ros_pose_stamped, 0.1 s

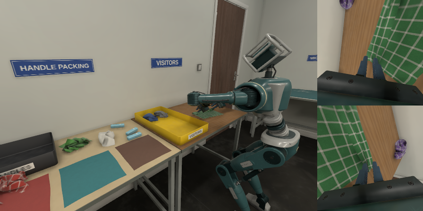R 466 -113 828, 72 -4 -69, 67 -21 72, 16. L 500 86 830, 69 -24 -69, -70 4 -71, 16. Base. Camera -278 1157 1287, 75 -58 -30, -62 -79 -2
right_pose: {position: {x: 0.4658, y: -0.1131, z: 0.8277}, orientation: {x: 0.721, y: 0.569, z: 0.295, w: 0.264}}
right_gripper: {position: 0.0158}
left_pose: {position: {x: 0.4995, y: 0.0861, z: 0.8305}, orientation: {x: -0.602, y: 0.693, z: -0.343, w: 0.199}}
left_gripper: {position: 0.0162}
base: {forward: 0.0000, left: 0.0000, turn_left: 0.000}

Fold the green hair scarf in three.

right_pose: {position: {x: 0.4560, y: -0.1121, z: 0.8228}, orientation: {x: 0.725, y: 0.570, z: 0.291, w: 0.255}}
right_gripper: {position: 0.0201}
left_pose: {position: {x: 0.4907, y: 0.0881, z: 0.8256}, orientation: {x: -0.605, y: 0.695, z: -0.338, w: 0.193}}
left_gripper: {position: 0.0200}
